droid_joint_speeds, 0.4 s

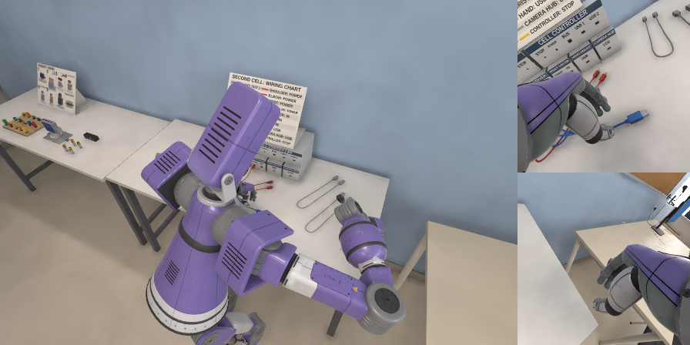R joints 82 71 -68 127 41 -88 94, 467 -307 192, 7 6 -100, 78 -62 2, 25, tips 15 27 124, 24 67 125, 7 66 125, -10 41 66. L joints 37 63 -57 140 5 -81 93, 351 201 59, 5 -10 -99, -95 -32 -2, 25, tips 15 -27 124, 23 -67 126, 6 -67 125, -10 -40 66. Torso joints 468. Base. Camera -219 -502 1113, 48 54 -69, 72 -69 -3

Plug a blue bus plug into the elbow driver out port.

[0.00, 0.00, 0.00, 0.00, 0.00, 0.00, 0.00, 0.73, 0.000, 0.000, 0.000, 0.000, 0.000, 0.000, 0.000, 0.000, 0.000, 0.000, 0.000, 0.000, 0.08, -0.13, -0.09, -0.09, -0.03, -0.01, -0.07, 0.74, 0.000, 0.000, 0.000, 0.000, 0.000, 0.000, 0.000, 0.000, 0.000, 0.000, 0.000, 0.000, 0.001, 0.000, 0.000, 0.000]
